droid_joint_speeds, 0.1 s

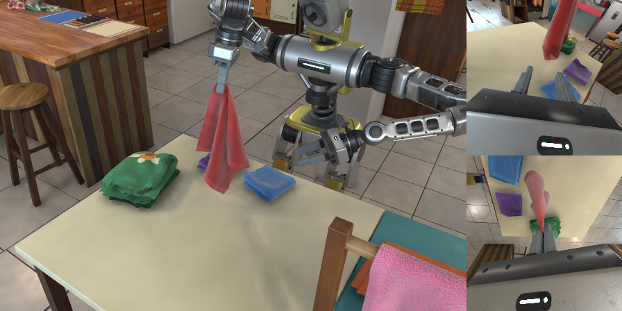R joints 129 6 -110 54 -61 101 -69, 521 -72 1220, 14 -11 -98, 92 38 8, 3. L joints 91 78 -109 135 -142 10 41, 415 126 1023, 58 -74 -35, -79 -62 0, 46. Torso joints 414. Base. Camera 1286 509 1659, -68 -48 -56, -58 81 1

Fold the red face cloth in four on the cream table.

[0.12, 0.12, 0.01, 0.49, -0.27, -0.22, -0.27, 0.98, -0.01, -0.01, 0.02, 0.01, -0.02, 0.02, 0.02, 0.59, 0.000, 0.000, 0.000, 0.00]
